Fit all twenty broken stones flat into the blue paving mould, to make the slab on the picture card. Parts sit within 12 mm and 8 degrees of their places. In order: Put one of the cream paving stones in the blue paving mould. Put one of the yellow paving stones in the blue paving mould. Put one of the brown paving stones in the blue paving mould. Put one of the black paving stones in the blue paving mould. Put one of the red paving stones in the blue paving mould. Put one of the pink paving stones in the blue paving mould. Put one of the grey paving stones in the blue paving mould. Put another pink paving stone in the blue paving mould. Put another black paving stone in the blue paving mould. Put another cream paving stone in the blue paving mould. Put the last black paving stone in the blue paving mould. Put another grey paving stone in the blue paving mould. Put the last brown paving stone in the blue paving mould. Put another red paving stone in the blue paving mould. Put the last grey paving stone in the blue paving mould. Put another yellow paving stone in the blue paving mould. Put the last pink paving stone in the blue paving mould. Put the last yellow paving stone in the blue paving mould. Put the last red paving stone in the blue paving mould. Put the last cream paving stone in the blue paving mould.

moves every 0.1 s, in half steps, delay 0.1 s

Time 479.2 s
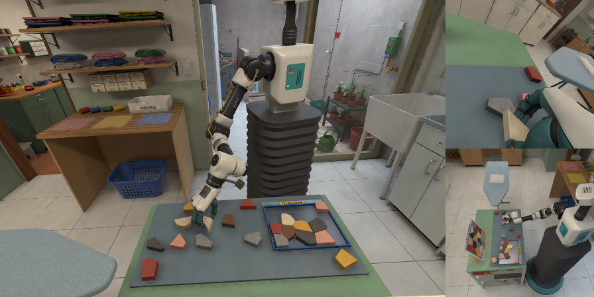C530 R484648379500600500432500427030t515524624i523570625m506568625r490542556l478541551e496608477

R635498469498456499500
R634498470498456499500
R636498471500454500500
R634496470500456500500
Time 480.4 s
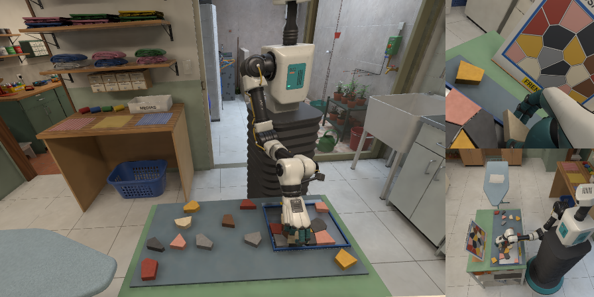C530 R555649363500600500507500400030t515524624i523570625m506568625r490543556l478541551e546611465

hold
hold
hold
R501498503498490499500
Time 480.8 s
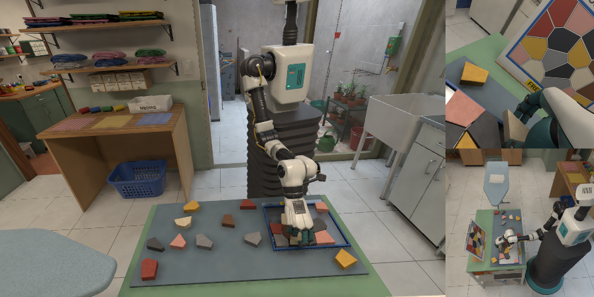C530 R556649363500600500509501400030t515524624i523570625m506568625r490543556l478541551e546611465

R499498502498480499500
R497502501498484499500
R499504502500494500500
R502512504
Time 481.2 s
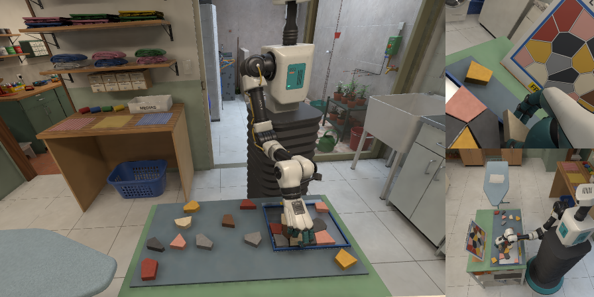C530 R555650362501600500518499402030t515524624i523570625m506568625r490543556l478541551e543612465

R502514504
R503512507
R501504510
R501500513
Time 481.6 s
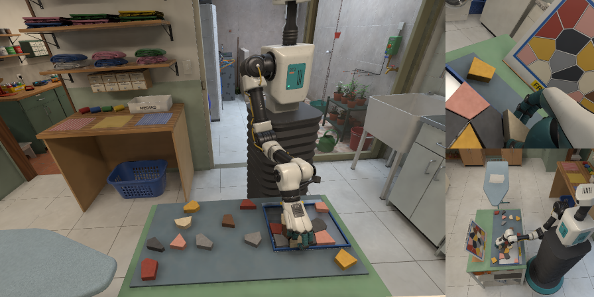C530 R555653363500600500518500402030t515524624i523570625m506568625r490543556l478541551e543612466

R500498512
R501498510
R502498504502500501500
R503502495517500504500
